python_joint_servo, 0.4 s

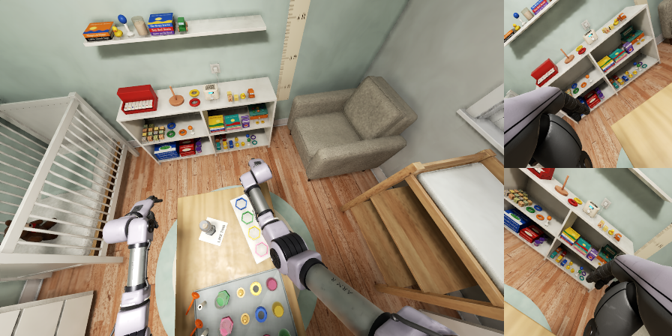R joints 29 -17 49 -25 -43 16, 635 -100 984, 0 0 -100, 100 0 0, 96, tips 15 -12 123, 26 105 124, 5 106 125, -16 106 122, -40 102 103. L joints 2 18 98 17 -62 3, 497 376 1028, 0 0 -100, -100 0 0, 96, tips 15 12 123, 26 -105 124, 5 -106 125, -11 -40 71, -27 -38 65. Torso joints 784. Base. Camera 224 -12 1800, 48 -9 -87, -19 -98 0
right.servo_j([0.506, -0.299, 0.854, -0.438, -0.757, 0.285])
right.gripper.move(0.096)
right.move_thumb(0.015, -0.012, 0.123)
right.move_index(0.026, 0.105, 0.124)
right.move_middle(0.005, 0.106, 0.125)
right.move_ring(-0.016, 0.106, 0.122)
right.move_little(-0.040, 0.102, 0.103)
left.servo_j([0.032, 0.321, 1.702, 0.296, -1.082, 0.047])
left.gripper.move(0.096)
left.move_thumb(0.015, 0.012, 0.123)
left.move_index(0.026, -0.105, 0.124)
left.move_middle(0.005, -0.106, 0.125)
left.move_ring(-0.011, -0.040, 0.071)
left.move_little(-0.027, -0.038, 0.065)
torso.move(0.784)
base.move(0.000, 0.000, 0.000)

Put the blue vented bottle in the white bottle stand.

right.servo_j([0.501, -0.298, 0.860, -0.437, -0.760, 0.282])
left.servo_j([0.029, 0.320, 1.704, 0.296, -1.082, 0.048])
left.move_ring(-0.011, -0.039, 0.067)
left.move_little(-0.027, -0.037, 0.059)
base.move(-0.005, -0.008, 0.020)
